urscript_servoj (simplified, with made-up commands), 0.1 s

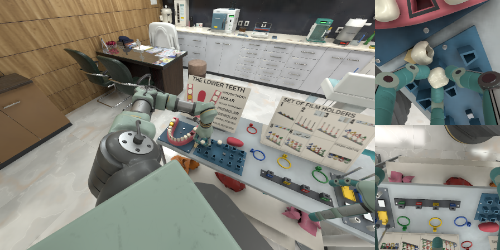R joints 92 33 -81 114 -126 121 130, 436 -119 256, 0 0 -100, 0 100 0, 142, tips 0 -82 147, 71 41 147, -71 41 147. L joints 53 66 -73 110 -138 94 41, 406 377 36, 0 0 -100, 89 45 0, 23, tips 0 20 146, 17 -10 146, -16 -9 146. Torso joints 452. Base. Head 54 46. Camera 73 67 646, 40 56 -72, 81 -58 0
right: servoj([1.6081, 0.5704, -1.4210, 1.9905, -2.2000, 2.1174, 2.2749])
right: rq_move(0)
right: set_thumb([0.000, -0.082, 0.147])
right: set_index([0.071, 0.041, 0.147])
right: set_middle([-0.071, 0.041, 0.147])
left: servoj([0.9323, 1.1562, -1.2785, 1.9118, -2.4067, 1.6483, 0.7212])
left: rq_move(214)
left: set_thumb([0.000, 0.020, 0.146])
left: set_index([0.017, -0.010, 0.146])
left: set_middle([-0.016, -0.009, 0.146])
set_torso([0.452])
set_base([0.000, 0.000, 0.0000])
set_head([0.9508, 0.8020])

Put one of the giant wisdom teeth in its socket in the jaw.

right: servoj([1.6080, 0.5709, -1.4208, 1.9913, -2.2001, 2.1174, 2.2754])
left: servoj([1.0270, 1.2058, -1.2595, 1.9224, -2.3522, 1.7327, 0.6087])
left: rq_move(240)
left: set_thumb([0.000, 0.010, 0.142])
left: set_index([0.004, -0.002, 0.140])
left: set_middle([-0.004, -0.003, 0.139])
set_base([0.000, 0.000, -0.0002])
